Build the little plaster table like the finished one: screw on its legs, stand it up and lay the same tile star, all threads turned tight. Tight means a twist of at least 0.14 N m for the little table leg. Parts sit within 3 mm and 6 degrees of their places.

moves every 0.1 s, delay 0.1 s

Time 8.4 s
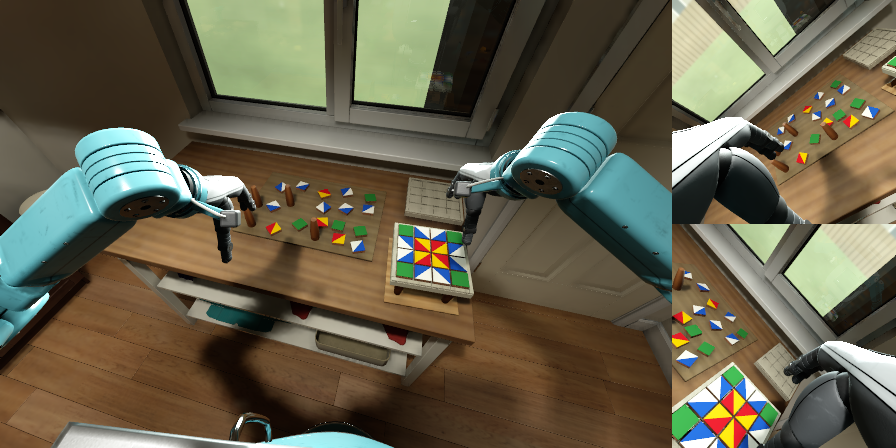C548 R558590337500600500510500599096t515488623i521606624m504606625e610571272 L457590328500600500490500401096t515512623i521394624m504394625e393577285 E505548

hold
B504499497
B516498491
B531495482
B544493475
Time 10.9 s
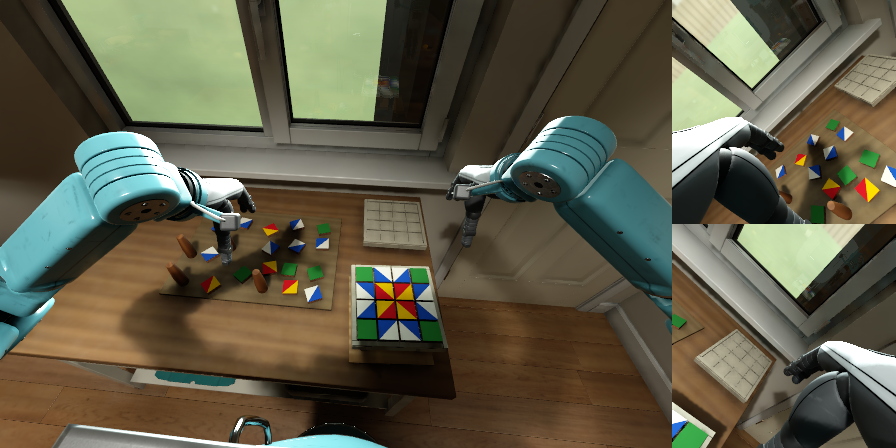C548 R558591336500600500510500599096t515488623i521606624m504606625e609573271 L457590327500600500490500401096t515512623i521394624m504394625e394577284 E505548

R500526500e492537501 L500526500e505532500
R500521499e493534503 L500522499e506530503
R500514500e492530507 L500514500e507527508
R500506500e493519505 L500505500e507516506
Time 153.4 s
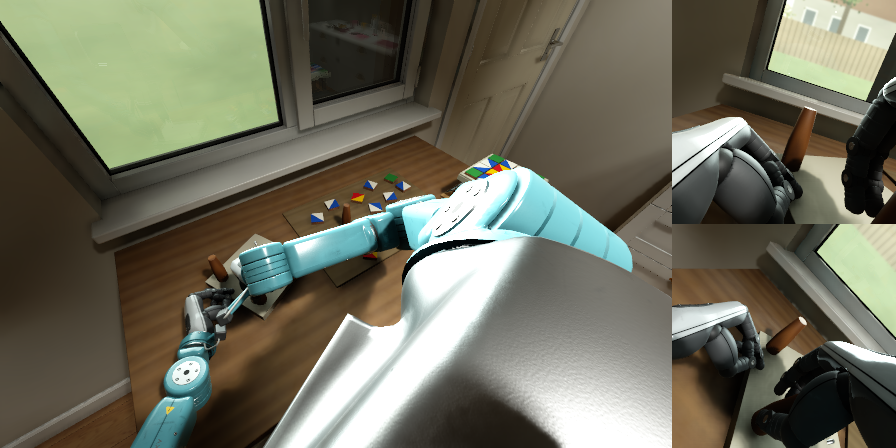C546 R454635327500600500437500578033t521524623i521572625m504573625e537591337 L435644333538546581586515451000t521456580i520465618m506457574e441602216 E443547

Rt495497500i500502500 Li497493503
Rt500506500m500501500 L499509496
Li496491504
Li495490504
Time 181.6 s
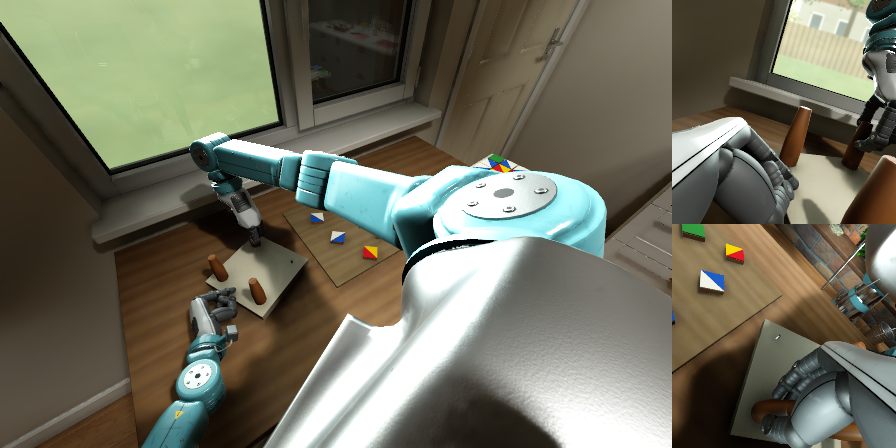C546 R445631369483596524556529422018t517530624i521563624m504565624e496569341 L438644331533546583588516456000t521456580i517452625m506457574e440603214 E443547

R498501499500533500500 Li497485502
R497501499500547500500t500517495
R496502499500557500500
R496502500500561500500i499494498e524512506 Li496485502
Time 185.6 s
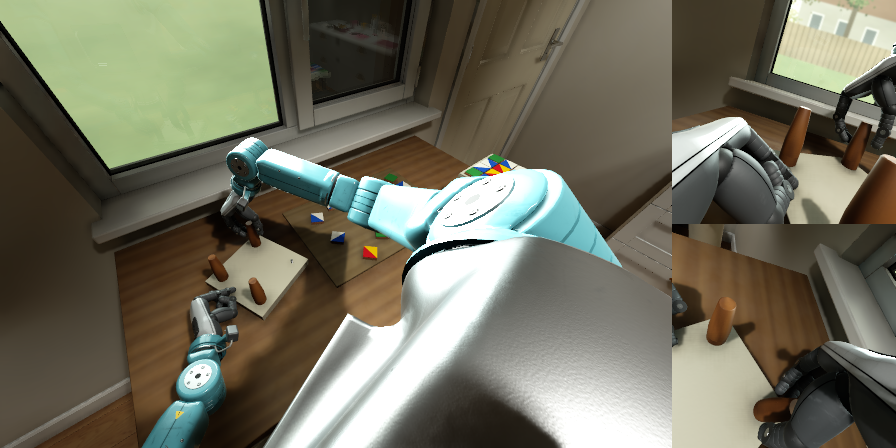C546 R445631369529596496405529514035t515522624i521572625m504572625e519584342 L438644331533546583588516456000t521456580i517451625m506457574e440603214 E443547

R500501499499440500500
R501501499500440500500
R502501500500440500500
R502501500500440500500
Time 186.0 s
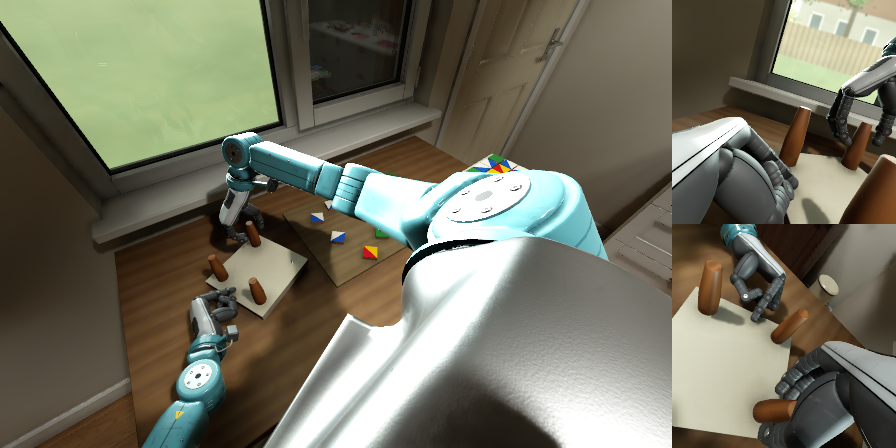C546 R445631369522596519428529437035t515522624i521572625m504572625e512579344 L438644331533546583588516456000t521456580i517451625m506457574e440603214 E443547

R502501501500440500500 Li497485502
R502501502500439500500t500504500i500497500m500496500
R501501502500439500500t500510500i500491500m500491500
R501501503500444500500t500510500i500489500m500490500
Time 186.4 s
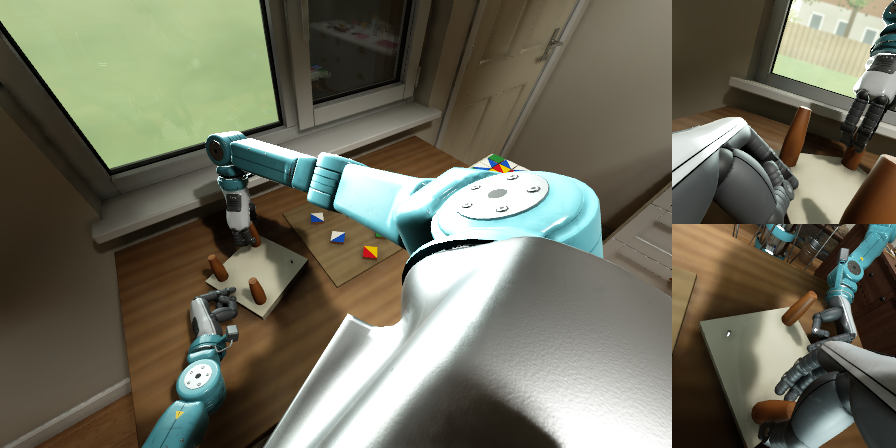C546 R445631369499596529502529404031t515524624i521570625m504569625e501572343 L438644331533546583588516456000t521456580i517451625m506457574e440603214 E443547

R501501503500454500500t500503499i500499500m501500500
R500502502500468500500t500507498i500499499m500501499
R499502501500484500500t500514495i500496497m500498498
R499501500500500499500t500516495i500493498 Li496485502
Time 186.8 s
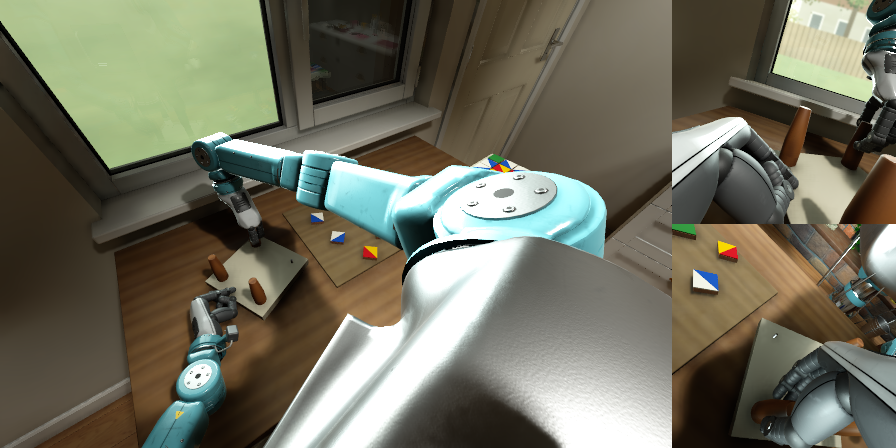C546 R445631369483596524554529421021t517529624i521564624m504565624e496569341 L438644331533546583588516456000t521456580i517451625m506457574e440603214 E443547

R498501499500516500500t500517495i500493498m500495499
R498501499500532500500
R497502499500547500500
R496502499500557500500
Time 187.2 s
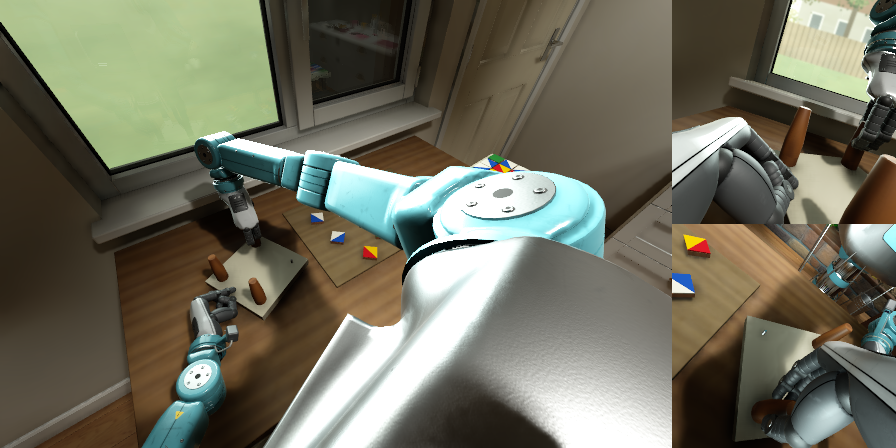C546 R445631369491596528530529409018t516530624i521562624m504565625e497570341 L438644331533546583588516456000t521456580i517451625m506457574e440603214 E443547

R496502500500561500500e525512506
R496502501500561500500
R496502501500561500500
R497502502500561500500
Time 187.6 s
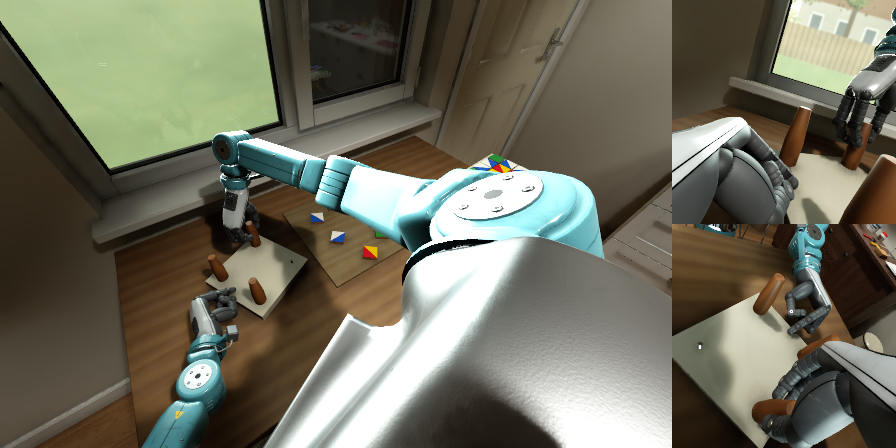C546 R445631369516596525450529418018t516530624i521562624m504565625e505574343 L438644331533546583588516456000t521456580i517451625m506457574e440603214 E443547

R497502503500561500500
R498502504500560500500
R499502504500560500500
R499503504500561499500
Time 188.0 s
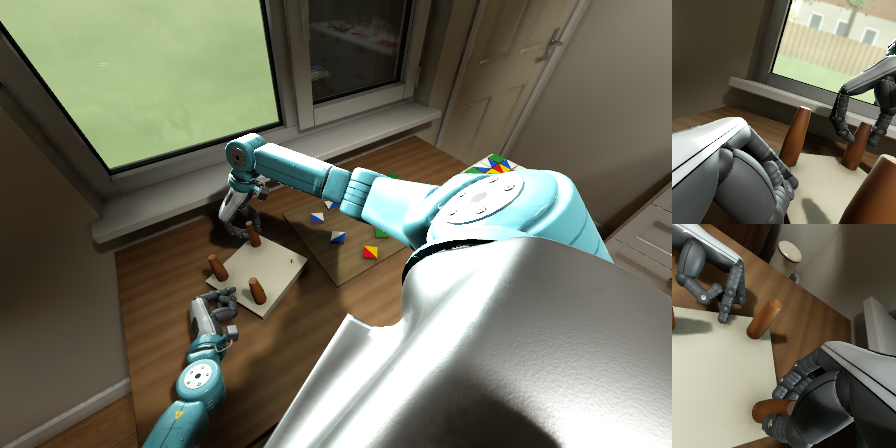C546 R445630369528596504405529486018t516531624i521563624m504566625e516581343 L438644331533546583588516456000t521456580i517451625m506457574e440603214 E443547

R500503504500561499500
R501503504500560499500t502515495m501493497
R502503504500560499500
R502503504499561499500
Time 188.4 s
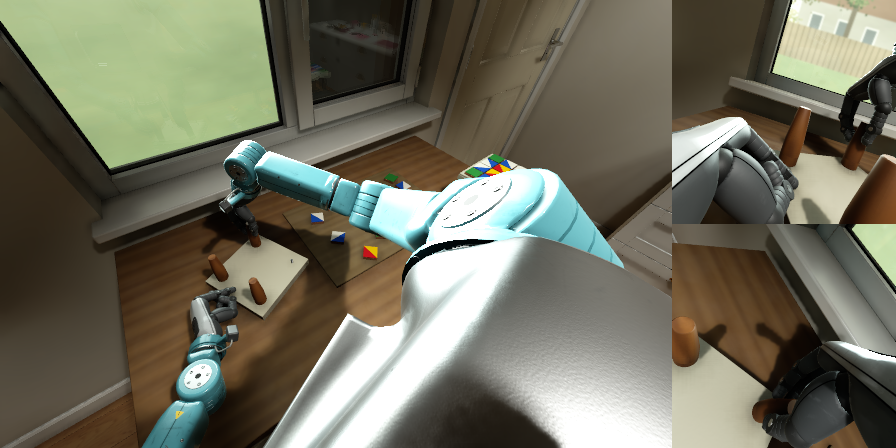C546 R444631369521596481428528563018t516532624i521563624m504566625e520586341 L438644331533546583588516456000t521456580i517451625m506457574e440603214 E443547

R503503503499561499500
R503503502499561498500
R504503501499561498500
R503502501499556498500t500509498i499496499m500495499
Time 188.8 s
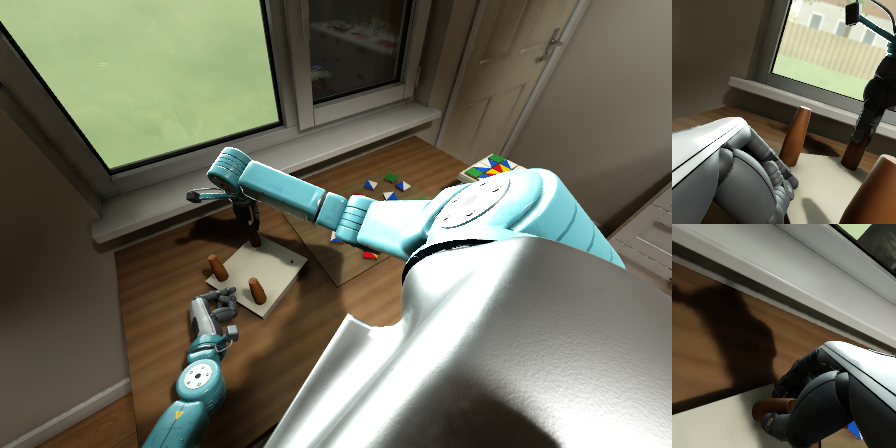C546 R444631370498596471502529596018t517532624i521563624m504566624e514590335 L438644331533546583588516456000t521456580i517451625m506457574e440603214 E443547

R503502500499546499500t500502500i500499500m500499500
R502502499499533499500t500499500i500501500m500501500
R501503499499517499500i500502500m500502500
Rt500499499i500502500m500503500
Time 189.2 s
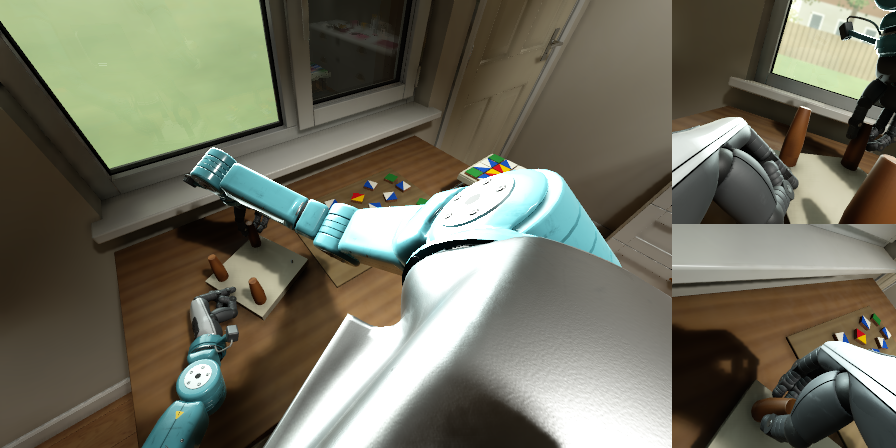C546 R444631370482596477555529578021t517530624i522565624m504566625e504591330 L438644331533546583588516456000t521456580i517451625m506457574e440603214 E443547

R500502500t500498500i500502500m500504500
Rt500496500i500503500
Ri500503500m500501500
R499501501500498499500t500498500
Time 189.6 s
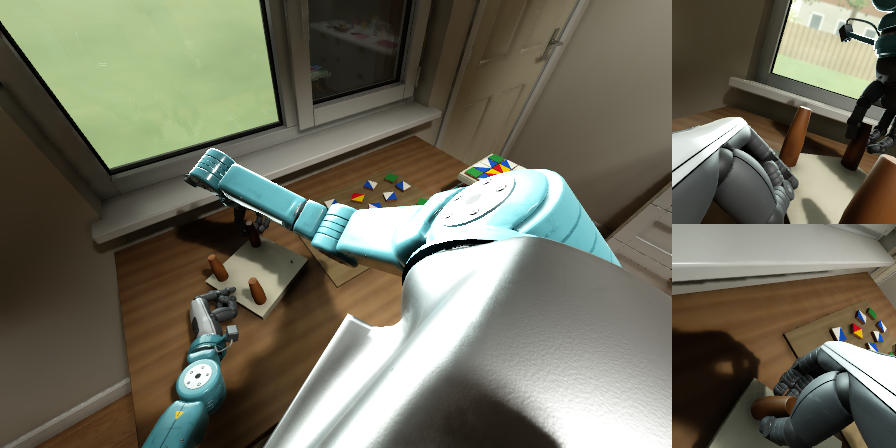C546 R445631369482596477556529577028t517527624i522569624m504571625e503591329 L438644331533546583588516456000t521456580i517451625m506457574e440603214 E443547

R499501502500487499500t500499500
R498501502500473500500t499497500m500501500e515499509
R497501502499457500500
R497501501499446500500i499501501m500501501
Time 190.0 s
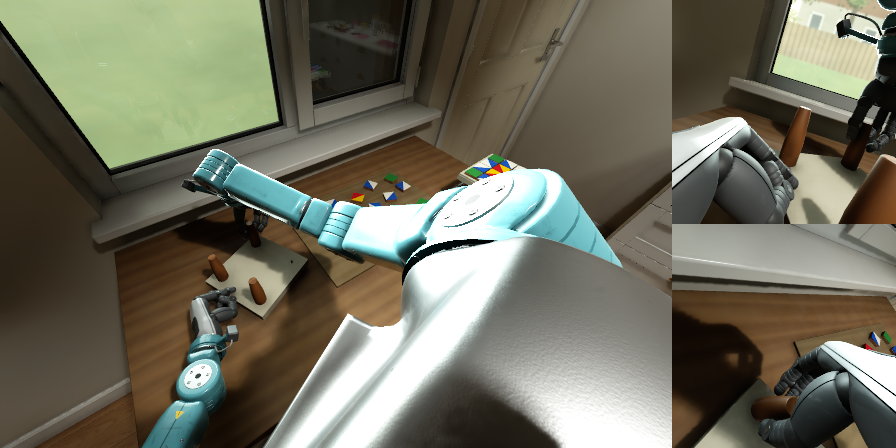C546 R444631369490596473534529590031t516524624i522570624m504571625e506591331 L438644331533546583588516456000t521456580i517451625m506457574e440603214 E443547

R497501500500441500500t499498501
R497501499500440501500t499499500
R497501499499440501500t499499500i500501500
R497501499499440500500
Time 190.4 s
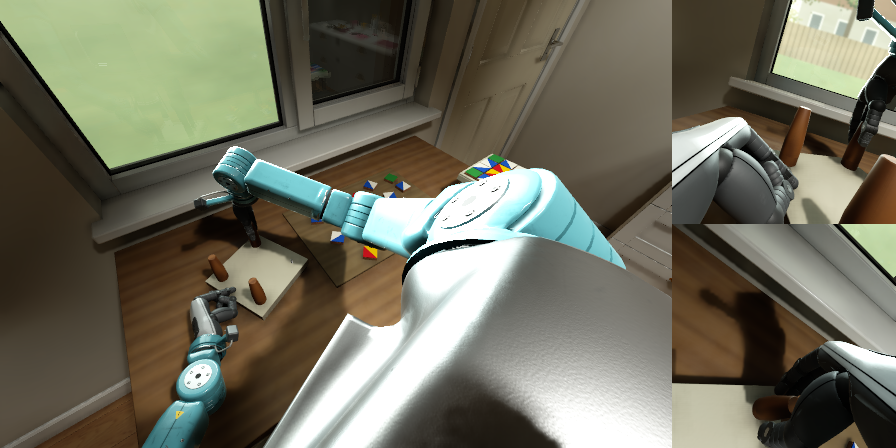C546 R444631369514596475455529585034t515522624i521571625m504572626e516589337 L438644331533546583588516456000t521456580i517451625m506457574e440603214 E443547

R498501499499440500500
R499501499499440500500
R500501499500440500500
R500501499500440501500
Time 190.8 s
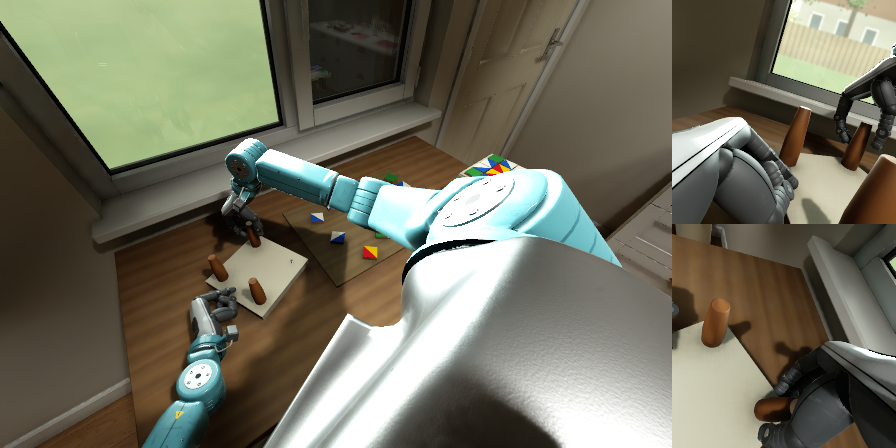C546 R445631369529595494407530520035t515522624i521572625m504572626e519584342 L438644331533546583588516456000t521456580i517451625m506457574e440603214 E443547

R500501499499440501500
R501501499499440500500
R501501500500440500500
R502501500500440500500
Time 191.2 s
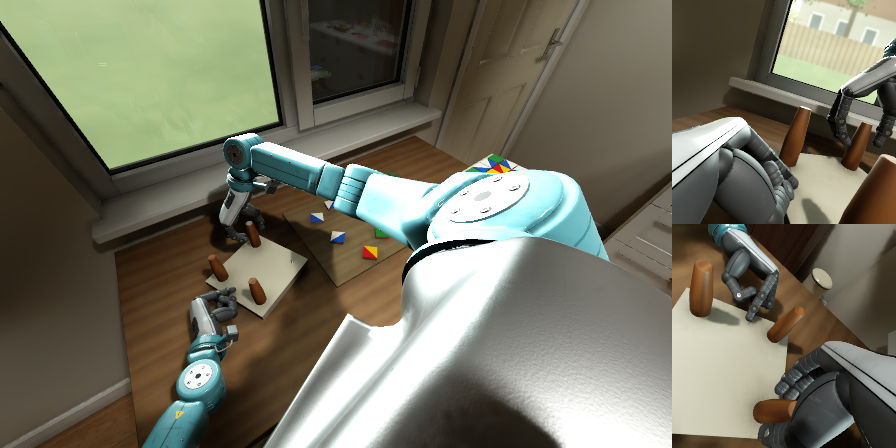C546 R445631369523596517424529442035t515522624i521572625m504572626e513579344 L438644331533546583588516456000t521456580i517451625m506457574e440603214 E443547

R501501501500439500500
R501501501500439500500t500503500i500498500m500497500
R502501502500440500500t500508500i500492500m500491500
R502501503500442500500t500506500i500493500m500495500
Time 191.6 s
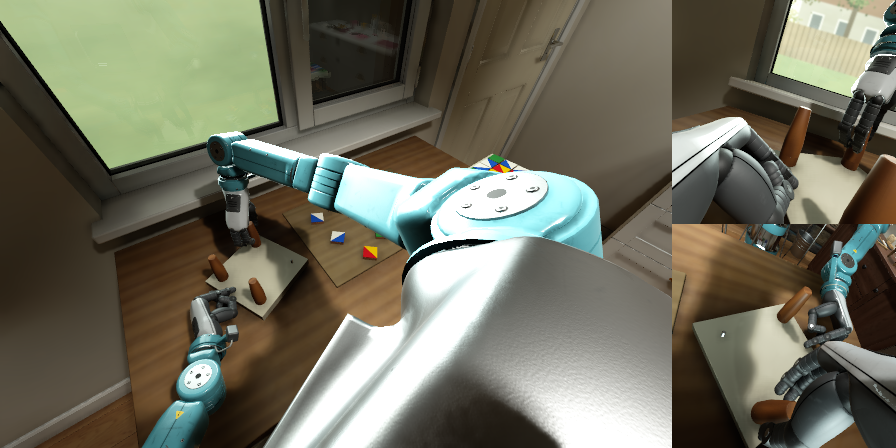C546 R445631369501596529496529404032t515523624i521571625m504570626e502573343 L438644331533546583588516456000t521456580i517451625m506457574e440603214 E443547

R501501503500451500500t500505499i500497499m500498499
R500501502500463500500t501511497i500494498m500497498 Li497485502
R500502501500479500500t501517495i500491497m500495498
R499501501500494500500t501517495
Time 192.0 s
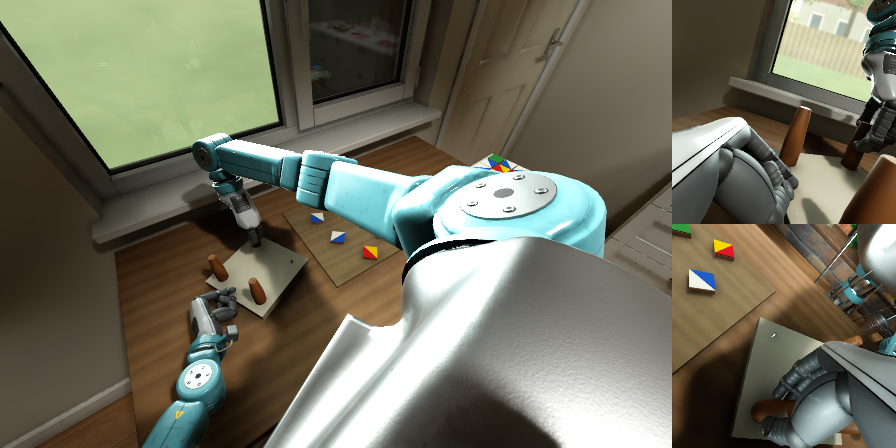C546 R445631369484596524554529421020t516529624i521563624m504564624e496569341 L438644331533546583588516456000t521456580i517451625m506457574e440603214 E443547

R498501500500512500500m500495499
R498501499500528500500
R497502499500543500500t500516495
R496502499500554500500 Li496485502
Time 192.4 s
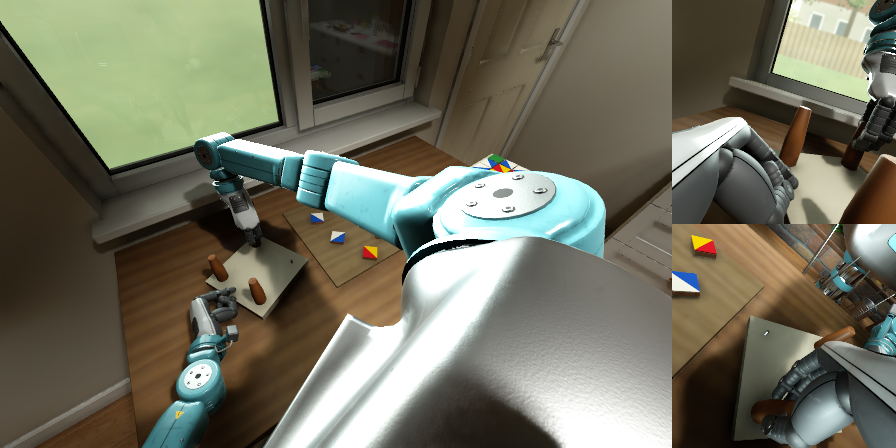C546 R445631369490596528534529411018t516530624i521562624m504564625e496570341 L438644331533546583588516456000t521456580i517451625m506457574e440603214 E443547

R496502500500560500500e522510507
R496502501500561500500
R496502502500561500500
R497502502500560500500
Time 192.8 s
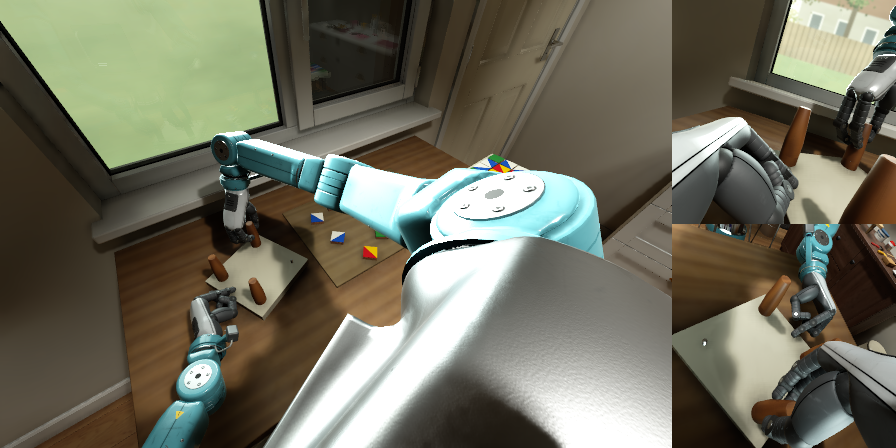C546 R445631369514596526455529416018t516530624i521562624m504564625e504574343 L438644331533546583588516456000t521456580i517451625m506457574e440603214 E443547

R498502503500560500500
R498502504500560500500
R498502504500561499500m501493497
R499502504500561499500
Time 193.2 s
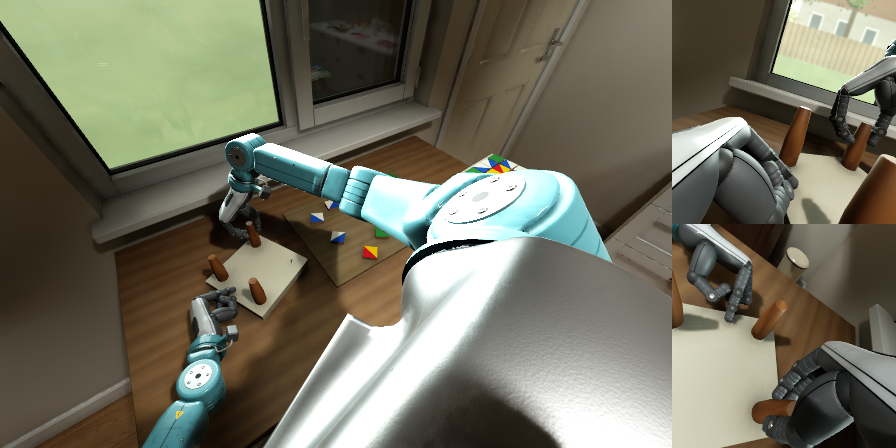C546 R444631369528596506406529479018t515530624i521562624m504565625e515580344 L438644331533546583588516456000t521456580i517451625m506457574e440603214 E443547

R500503504500560499500
R501503504500560499500
R502503504500561499500
R502503503500561499500
